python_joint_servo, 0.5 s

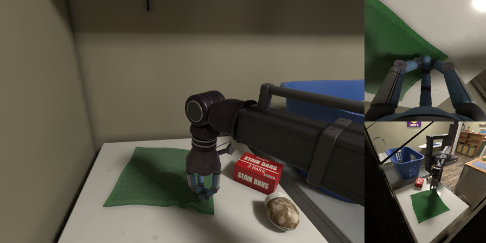R joints 57 107 107 0 -90 -139, 409 -547 877, 0 0 -100, 14 99 0, 2, tips 0 -7 145, 0 6 144, 13 -5 135. Torso joints 643. Camera 518 -137 1270, -12 -91 -39, -99 13 1
arm.servo_j([0.988, 0.107, 0.107, -0.004, -1.571, -2.419])
arm.gripper.move(0.002)
arm.move_thumb(0.000, -0.007, 0.145)
arm.move_index(0.000, 0.006, 0.144)
arm.move_middle(0.013, -0.005, 0.135)
torso.move(0.643)

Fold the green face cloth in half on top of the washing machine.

arm.servo_j([0.968, 0.100, 0.100, -0.004, -1.571, -2.360])
arm.gripper.move(0.040)
arm.move_thumb(0.000, -0.028, 0.146)
arm.move_index(0.024, 0.014, 0.146)
arm.move_middle(-0.024, 0.014, 0.146)
